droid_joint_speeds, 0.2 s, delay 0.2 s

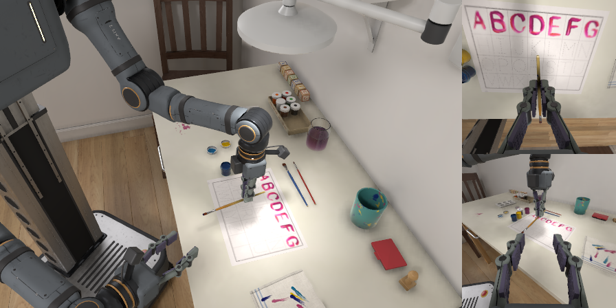R joints 15 9 69 86 -83 87, 528 -68 158, 15 96 -23, 99 -16 -3, 50. L joints 30 -3 69 1 -99 -130, 568 175 97, 0 -6 -100, 75 -66 4, 5. Torso joints 768. Camera 813 -366 838, -34 62 -71, 88 48 0

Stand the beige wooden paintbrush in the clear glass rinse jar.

[0.00, 0.00, 0.00, 0.00, 0.00, 0.00, 0.53, -0.05, 0.34, 0.28, -0.06, 0.25, -0.43, 0.95, 0.000]
